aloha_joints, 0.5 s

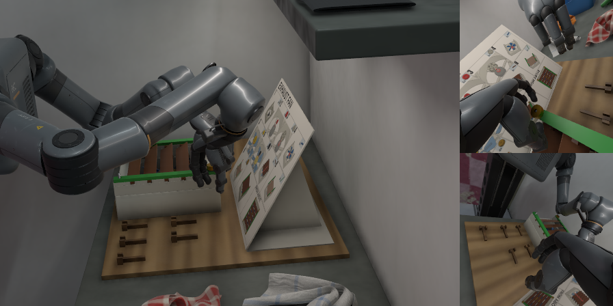R joints 59 58 -46 95 117 -92 -78, 529 -157 163, 3 1 -100, -58 82 0, 37, tips 17 20 124, 26 74 125, 6 74 124, -13 40 66. L joints 32 27 -37 116 34 -85 21, 542 20 121, -2 1 -100, -80 60 2, 26, tips 17 -17 108, 27 -76 109, 6 -44 74, -13 -40 66. Torso joints 628. Base. Camera 496 -1497 741, 5 93 -36, 100 -8 -5
[0.562, 0.476, -0.637, 2.030, 0.587, -1.475, 0.373, 0.27, 0.017, -0.017, 0.108, 0.027, -0.076, 0.109, 0.006, -0.044, 0.074, -0.013, -0.040, 0.066, 1.027, 1.021, -0.805, 1.660, 2.036, -1.606, -1.353, 0.39, 0.017, 0.020, 0.124, 0.026, 0.074, 0.125, 0.006, 0.074, 0.124, -0.013, 0.040, 0.066, 0.628, 0.000, 0.000, 0.000]

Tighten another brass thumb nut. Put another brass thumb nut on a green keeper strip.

[0.579, 0.489, -0.602, 2.050, 0.623, -1.510, 0.367, 0.28, 0.017, -0.016, 0.107, 0.027, -0.076, 0.109, 0.006, -0.044, 0.075, -0.013, -0.040, 0.066, 1.027, 1.020, -0.805, 1.660, 2.036, -1.605, -1.352, 0.39, 0.016, 0.020, 0.124, 0.026, 0.073, 0.125, 0.006, 0.073, 0.125, -0.013, 0.040, 0.067, 0.628, 0.000, 0.000, 0.000]
